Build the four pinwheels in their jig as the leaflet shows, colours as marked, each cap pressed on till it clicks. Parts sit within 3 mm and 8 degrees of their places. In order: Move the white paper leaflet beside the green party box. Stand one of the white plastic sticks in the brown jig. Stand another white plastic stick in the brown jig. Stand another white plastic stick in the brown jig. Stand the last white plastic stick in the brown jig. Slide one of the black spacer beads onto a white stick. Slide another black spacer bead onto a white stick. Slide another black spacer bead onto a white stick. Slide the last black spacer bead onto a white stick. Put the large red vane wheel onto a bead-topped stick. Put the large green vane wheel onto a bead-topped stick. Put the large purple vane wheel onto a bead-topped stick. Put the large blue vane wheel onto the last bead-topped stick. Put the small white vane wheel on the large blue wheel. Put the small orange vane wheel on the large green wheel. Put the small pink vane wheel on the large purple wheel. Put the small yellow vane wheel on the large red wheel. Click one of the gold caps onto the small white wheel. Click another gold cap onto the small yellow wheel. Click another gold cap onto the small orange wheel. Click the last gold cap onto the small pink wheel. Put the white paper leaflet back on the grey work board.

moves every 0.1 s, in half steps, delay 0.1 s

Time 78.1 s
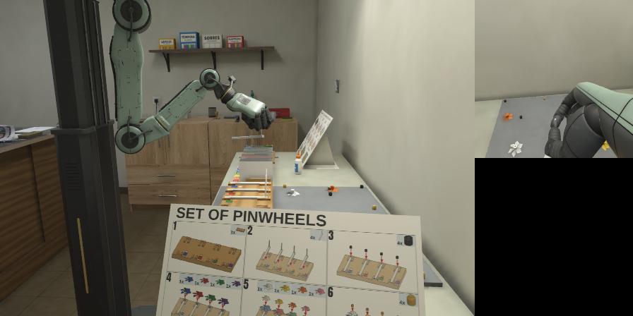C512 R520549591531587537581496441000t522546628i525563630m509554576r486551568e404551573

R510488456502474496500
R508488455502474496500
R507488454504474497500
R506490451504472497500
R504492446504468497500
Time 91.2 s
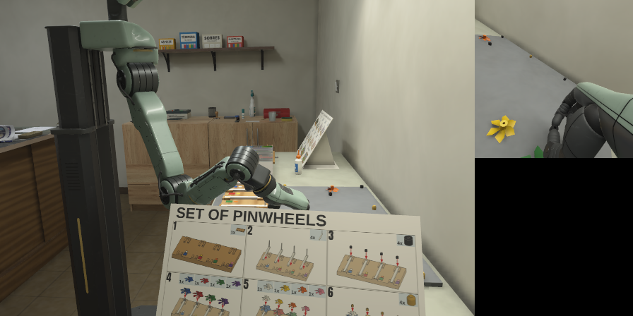C512 R532605499505598520599493511000t522541628i525568630m508553578r486550570e449589535

R496474609
R496474609502500501500
R496474609
R496476609
R496478609
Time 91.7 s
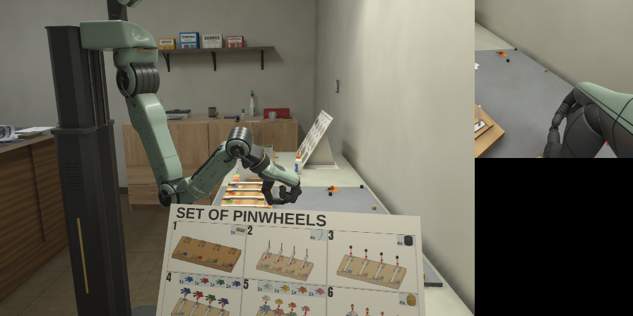C512 R531598529504598520599493510001t522541628i525568630m508554576r486551568e445596550

R496478609502500501500
R496480609
R495484611
R495486611503500499500
R495490611
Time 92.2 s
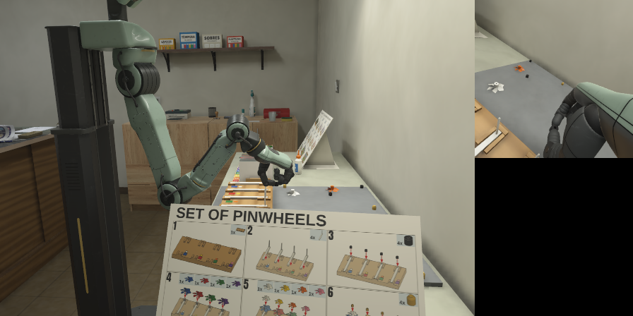C512 R530592559504598520599494510001t522541628i525568630m508554576r486551568e442599562

R495492611
R495494611502502501500
R495496611
R495498611
R496498609
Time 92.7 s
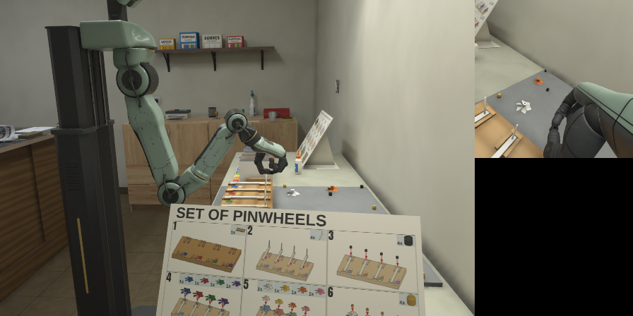C512 R528591590504598520599494508001t522541628i525568630m508554576r486551568e439601573

R494500608501500498500
R495502606
R495504597
R496506580
R496508562
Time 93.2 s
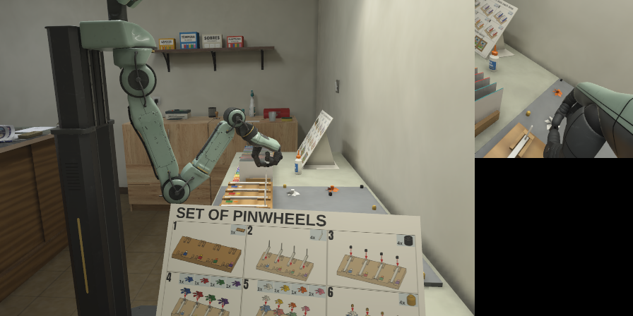C512 R527591618505598520599493508001t522541628i525568630m508554576r486551568e438601582

R499510540
R499512520
R499508506
hold
hold
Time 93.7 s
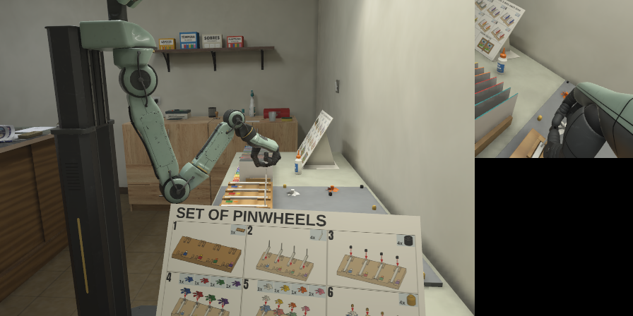C512 R527594626505598521599493508001t522541628i525568630m508554576r486551568e437601584

hold
R501502498
R501504498
R501508498
R500510500
R500510500
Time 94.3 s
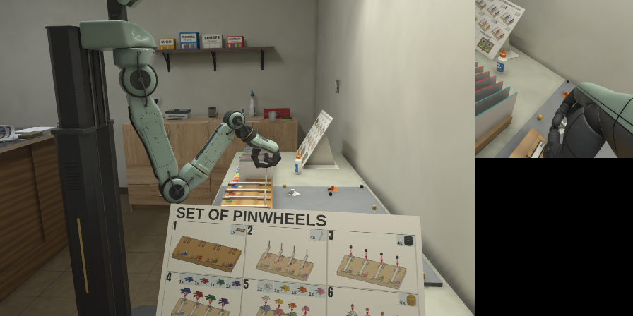C512 R527595626505598521599493508001t522541628i525568630m508554576r486551568e437601584

R500508500
R500508500
R500510500
R500510500
R500510500t503508497m500501499r500501500
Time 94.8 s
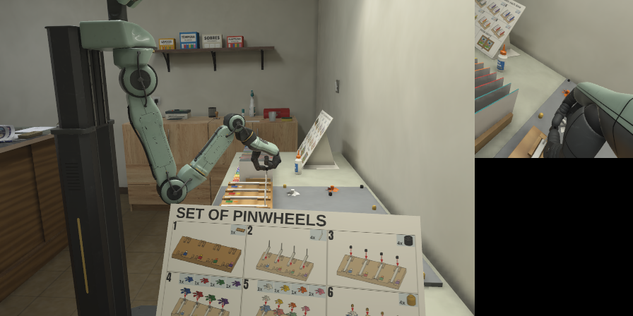C512 R527597626505598521599493508001t522541628i525568630m508554576r486551568e435601583

R500510500
R500512500
R500510500
R500510500
R500510500
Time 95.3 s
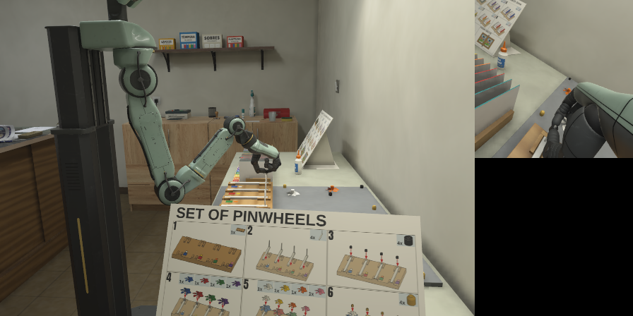C512 R527600626505598521599493508001t523541628i525568630m508554576r486552568e433602582

R500510500
R500510500
R500510500
R500510500
R500510500
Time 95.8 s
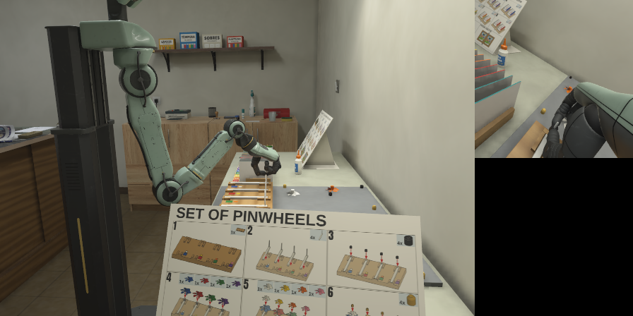C512 R527603626505598521599493508001t523541628i525568630m508554576r486552568e431602582

R500510500
R500510500
R500510500
R500510500
R500510500
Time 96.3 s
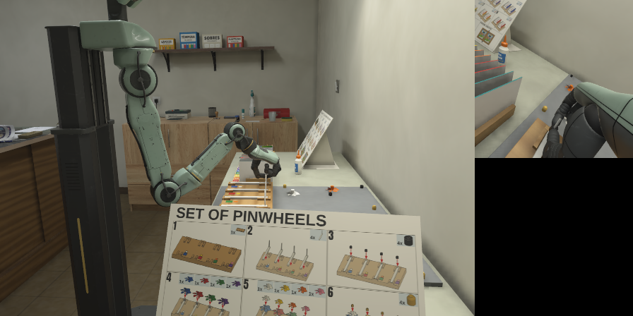C512 R527606626505598521599493508001t523541628i525568630m508554576r486552568e429602581

R500510500
R500510500
R500510500
R500510500
R500510500
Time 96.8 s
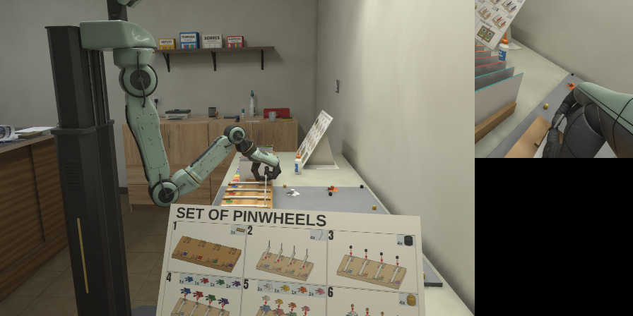C512 R527609626505598521599493508001t523541628i525568630m508554576r486552568e428603580

R500506500
hold
hold
Rt501504499i501496498
Rt500499500i500499500
Ri500501500
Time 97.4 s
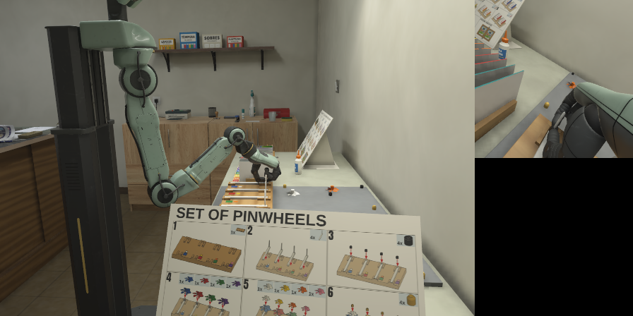C512 R527610626505598521599493508001t523541628i525568630m508554576r486552568e427603580

hold
Rt500500499i500501499
R500498500t500499500i500501500
R500492500t500495500i499505500m500500501r500500501
R501484498t501492502i499510500m500499506r500498505
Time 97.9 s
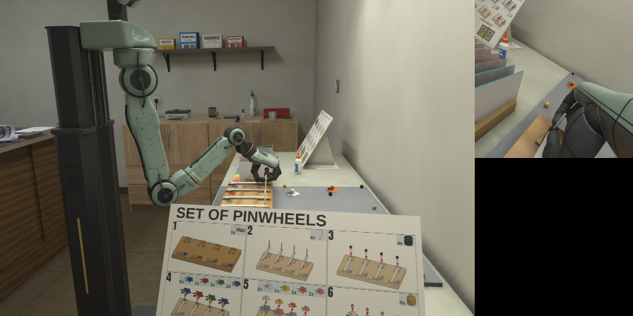C512 R527610626505598521599493508004t522539628i524570630m508554576r486552568e427603580

R502476492500502500500t500494501i499508500m500499507r500497508
R504474484t500499500m500500507r500497508
R512482470500502500500t500503499m500500507r500499506
R524492459499504502500i500499500m500499506r500500504
R542496464499506502500m500499505r500500503
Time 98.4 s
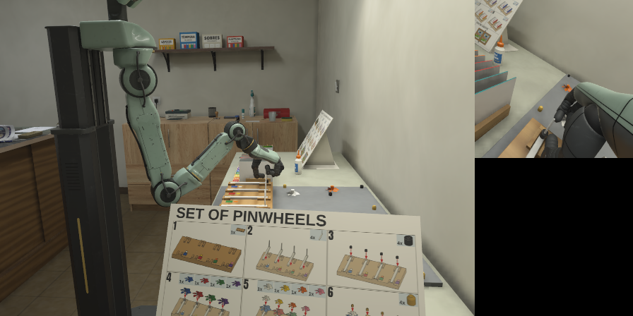C512 R528604622506598521600493507014t522533629i523579630m508554584r486548577e430602581

R559496475498508499500
R578496481498512499500
R594494482500516500500m500500501
R602496480500516500500
R604502472498516499500
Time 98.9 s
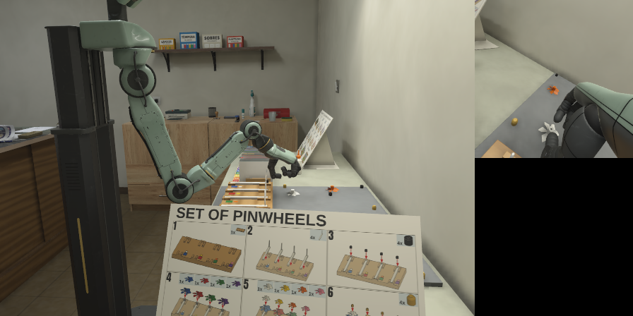C512 R546603615506598520600494497011t523535628i523578630m508553589r486548579e444599582

R604504467499516497500
R604504467501516498500
R598506466501514498500
R589510466500514496500
R571514472500512496500
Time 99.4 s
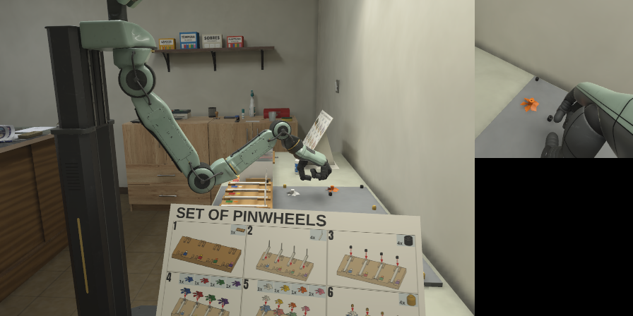C512 R575604606508598519599495484011t523535628i523578630m508552590r486548579e464590583

R555514482500508496500
R533516493
R516516500499504497500
hold
hold
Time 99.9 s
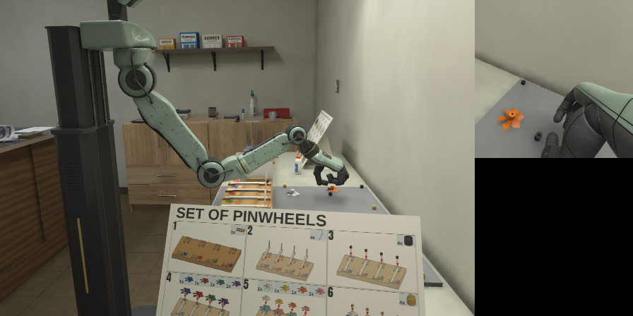C512 R588608602511598519597494477011t523535628i523578630m508552590r486548579e471586583

hold
hold
R501506503
R501514507
R500524509500498500500
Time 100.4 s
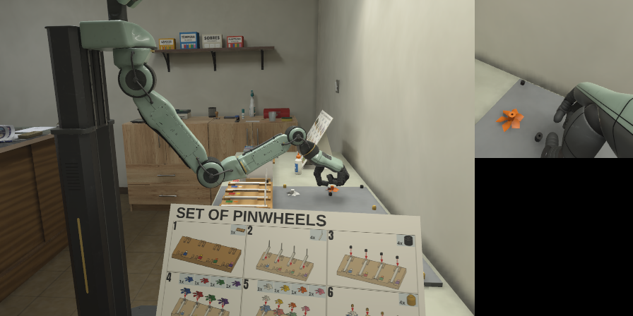C512 R588609602511598519597493477011t523535628i523578630m508552590r486548579e471586583

R501530512
R501530512
R502528510t499501500i500498500
R502524510t500501500i500499500
R501518507t500503499i501497499m500500498r500500498
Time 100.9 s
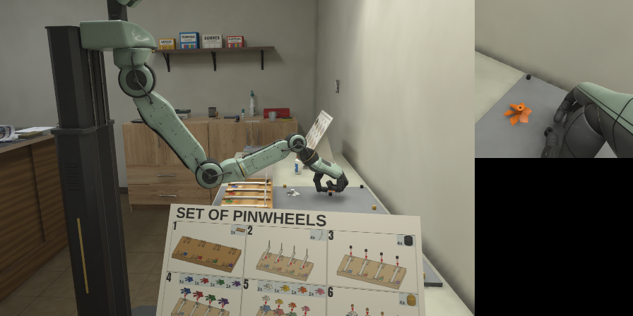C512 R588617605511598519597493478011t523535628i523578630m508552590r486548579e470587584

R500512504t500502500i500498500m500500501r500500501
R501506503t500504500i501495500m500500501r500500501
Rt500503501m500500501r500500501
R500500500i501495500
Rt500502500i500495500
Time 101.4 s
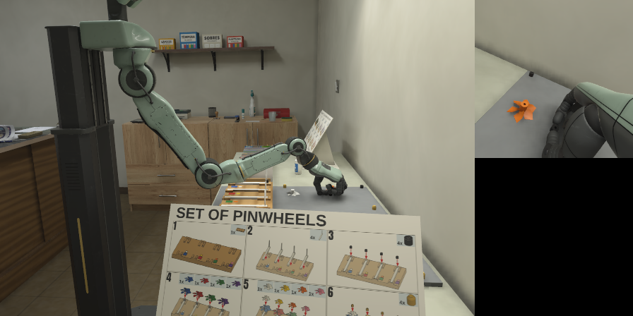C512 R588619606511598519597493478004t522539628i524573630m508552590r486548580e469587584

Rt500502500i500495500
Rt500500499i500499499
Rt500503498i500497498m500500497r500500497
R500500500t500507496i501494496m500499496r500500496
R500494500t501508496
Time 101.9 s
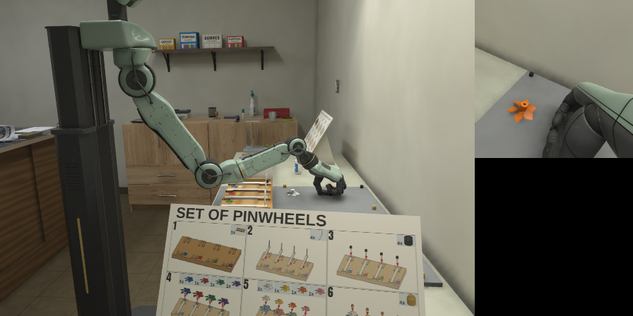C512 R588619606511598519597493478002t522539628i524570630m508552589r486548579e469587584

R500484500t501509497i501492497m500500496r500500496
R493470501m500500496
R484460500m500500496r500500497
R465458502m500500496r500501497
R447456501499502502500m500500496r500501497
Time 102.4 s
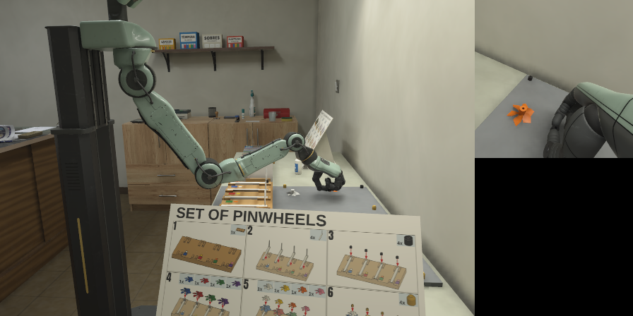C512 R587614606512598519597493477000t522541628i524569630m508552582r486548573e469587584

R428458502
R417456503499504502500i502492496m500501497r500501497
R409460501
R405464499501502503500
R403468495m500501498r500502499
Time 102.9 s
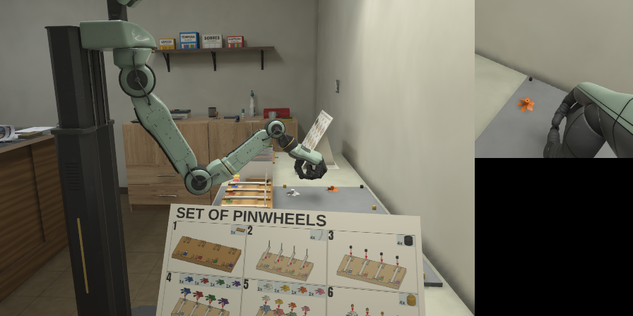C512 R567602607513598518596492475001t522541628i525568631m508553577r486550569e458594584

R402470493
R403474491
R404476489500502504500
R411480489
R422486490501500503500
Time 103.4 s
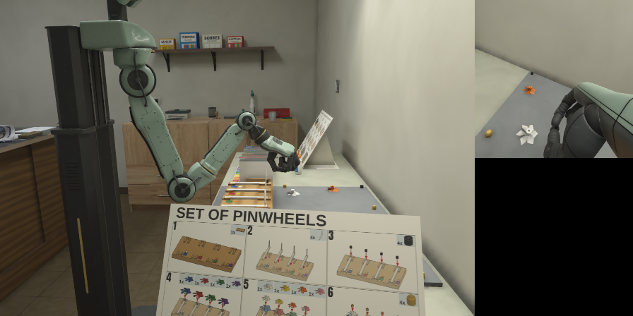C512 R540593605513598518596493473001t521541628i525568630m508554576r486552568e442600582

R438496492
R454502493
R471508496
R488512498
hold
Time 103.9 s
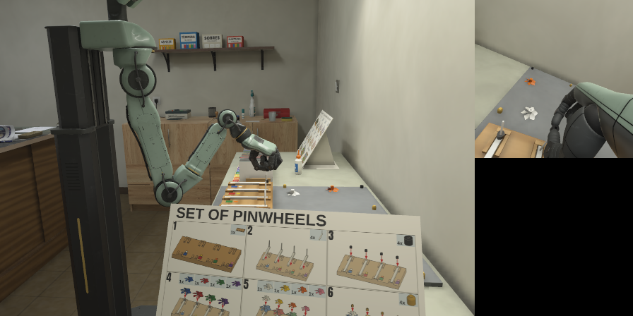C512 R525592603512598519596493473001t521541628i525568630m508554576r486552568e431602580

R500502500
hold
hold
R500502500t503508497
R499506502
R499510502
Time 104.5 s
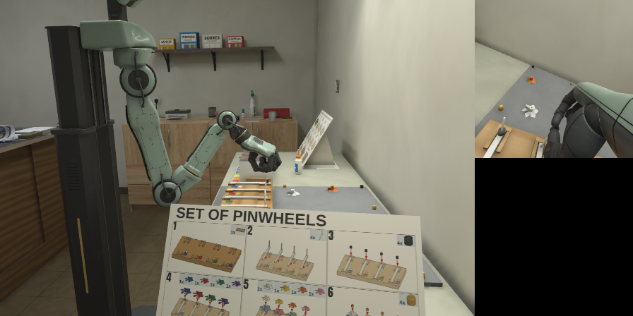C512 R524593603511598519596494473001t521541628i525568630m508554576r486552568e431602580

R499510502
R500510500
R500510500
R500512500
R500512500
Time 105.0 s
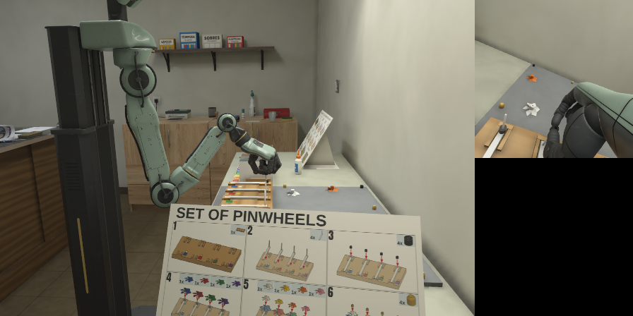C512 R524596603511598519596494473001t522541628i525568630m508554576r486552568e428603579

R500500500
hold
hold
hold
hold
hold
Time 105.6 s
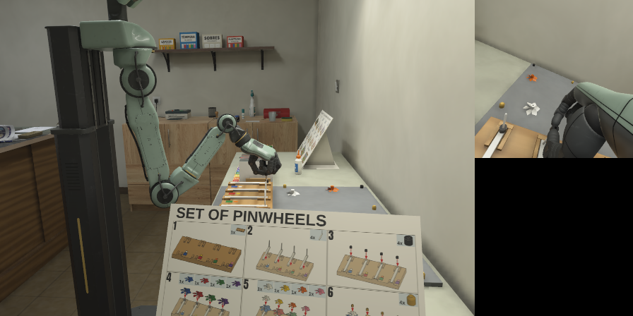C512 R524596603511598519596494473001t522541628i525568630m508554575r486552568e428603579

hold
R500494500
R500490500
R500488500
R500488500
hold
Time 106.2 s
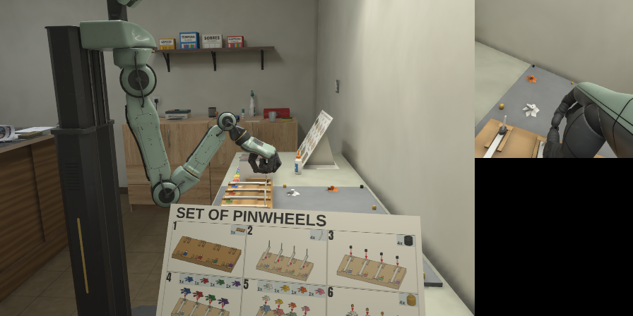C512 R524594603511598519596494473001t522541628i525568630m508554575r486552568e430602579

hold
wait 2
R501502498
R501504498
R499508497
R498510499
